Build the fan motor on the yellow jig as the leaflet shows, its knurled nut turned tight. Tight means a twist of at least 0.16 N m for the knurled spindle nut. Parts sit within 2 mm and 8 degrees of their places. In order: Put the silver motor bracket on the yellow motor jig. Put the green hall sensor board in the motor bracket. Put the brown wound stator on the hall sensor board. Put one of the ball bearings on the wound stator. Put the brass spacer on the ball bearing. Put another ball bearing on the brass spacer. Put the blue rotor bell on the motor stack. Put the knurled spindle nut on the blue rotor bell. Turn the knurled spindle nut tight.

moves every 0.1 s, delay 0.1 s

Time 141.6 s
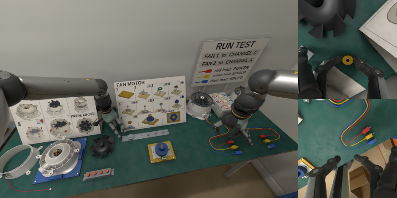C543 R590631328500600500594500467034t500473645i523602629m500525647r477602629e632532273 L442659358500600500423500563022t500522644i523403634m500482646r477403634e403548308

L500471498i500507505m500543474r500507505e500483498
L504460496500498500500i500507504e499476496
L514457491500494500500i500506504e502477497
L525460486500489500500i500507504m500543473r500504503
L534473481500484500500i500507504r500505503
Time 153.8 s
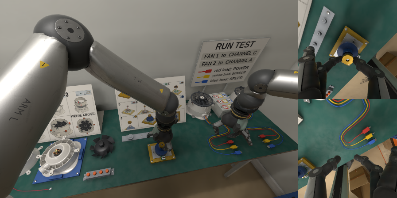C543 R590631329500600500594500467034t500473645i523602629m500525647r477602629e631532274 L515644321500600500554500416022t500522644i523413641m500482646r477422645e460521308

L501500500501544499500t500492498m500512496
L500499500500532499500t500500499m500500501
L500500499500517500500t500500499m500499500
L500500499500505500500t500500499m500499500
hold
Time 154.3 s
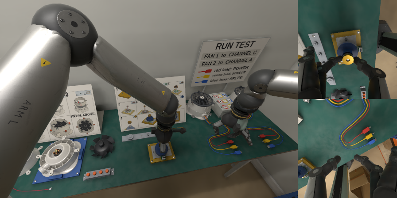C543 R590631328500600500594500467034t500473645i523602629m500525647r477602629e631532274 L515644322499600500496500400026t500524644i523413641m500480647r477422645e464517305

Lt500502500m500498499
L499499499500498500500t500503500m500497499
L499499499500486500500
L499499499500471500500m500498500
L499499499500458500500t500501501i500493495m500497501r500488494
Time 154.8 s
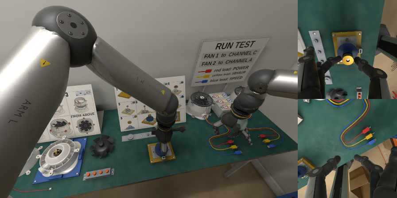C543 R590631328500600500594500467034t500473645i523602629m500525647r477602629e631532274 L515643322500600500511500401032t500527644i523413641m500477646r477422645e463517306

L499499499500448500500t500500501i500489492r500484490
L498499499500444500500t500500501i500489492r500483489
L499499499500444500500i500492494r500485489
L499499499500444500500i500494495m500499500r500490493
L499499498500443501500i500495496r500493495
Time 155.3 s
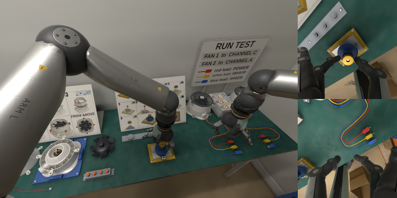C543 R590630328500600500594500467034t500473645i523602629m500525647r477602629e631532274 L515643322500600500584500446034t500527645i523402634m500475646r477405635e456525311

L499499498500443501500
L499499499500444500500r500499499e494515505
L499499499500443500500i500498498
L500499499500443500500
L500499499500444500500r500498498
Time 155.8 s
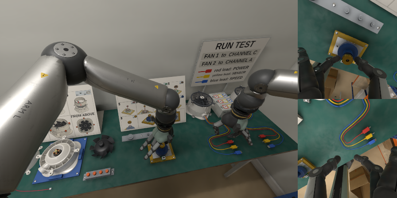C543 R590630328500600500594500467034t500473645i523602629m500525647r477602629e631532274 L515643321500600500582500558035t500527645i523399631m500474646r477399631e451534314

L500499499499443500500
L499499499499444500500e496515503
L499500499500445501500e501508501
L500500499500445501500e503502500
L500499498500444500500e502501500
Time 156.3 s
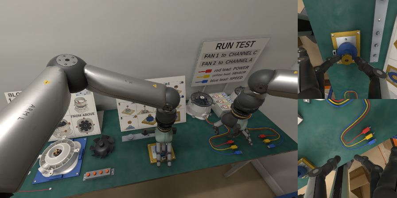C543 R590630328500600500594500467034t500473645i523602629m500525647r477602629e631531274 L515643321500600500489500599035t500527645i523399631m500474646r477399631e448542316

L500498499500443500500e501499500
L499499499500445500500e501501500
L499499500499444500500e501501500
L499499500499444500500e501501500
L499499499500444501500e501500500
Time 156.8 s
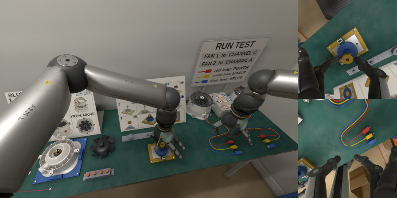C543 R590631328500600500594500467034t500473645i523602629m500525647r477602629e631532274 L515643321500600500407500537035t500527645i523399631m500474646r477399631e448542316

L499500499500445500500t500499500i500498498m500501500r500498498e501502500
L499499499500456500500t500495500m500505500e503496499
L499499499500469500500
L499499499500483500500m500505500
Lt500501500m500505500
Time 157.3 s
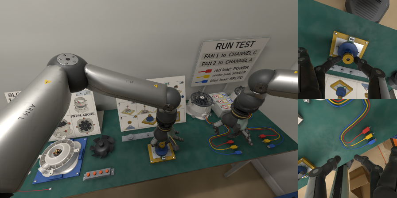C543 R590630328500600500594500467034t500473645i523602629m500525647r477602629e631532274 L515643321500600500409500459029t500524645i523400631m500478646r477400631e449541316

L500499499500499500500m500505500
L500499499500502500500t500499500m500501500
L499500499500515500500t500487496i500499499m500516494r500499499e502494499
L499500499500529499500t500475490i500502501m500531484r500502501
L499499498500543499500t500468485i500505504m500542474r500505504
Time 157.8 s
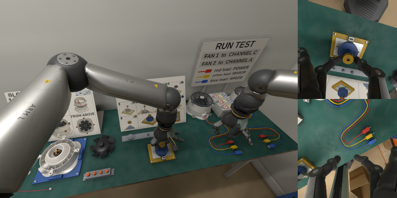C543 R590630328500600500594500467034t500473645i523602629m500525647r477602629e631532274 L515643321500600500406500465025t500524645i523400632m500481646r477400632e449541315

L499499498501552500500i500506505r500506505
L499499499501555500500t500470485i500505504r500505504
L499499499500557500500i500503502m500542474r500503502
L498499499500556500500i500503502r500503502
L498499499501557499500t500471486
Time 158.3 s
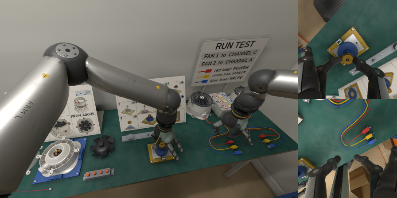C543 R590630328500600500594500467034t500473645i523602629m500525647r477602629e631532274 L515643321500600500417500556022t500521644i523409638m500482646r477409638e452534314

L498499499501556499500i500503502r500503502e509483494
L498499499500557500500
L498499499500558500500
L498499500501557500500e512485492
L498499500501556499500
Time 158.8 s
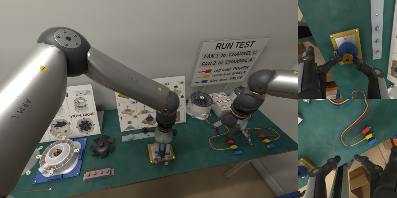C543 R590631328500600500594500467034t500473645i523602629m500525647r477602629e631532274 L515644321500600499522501597022t500521644i523412641m500482646r477412641e456526311

L498499500501556499500
L498499501501558500500e505496497
L498499501501557500500e502501500
L498500501500555499500e500501500
L499500501500556499500e501501500
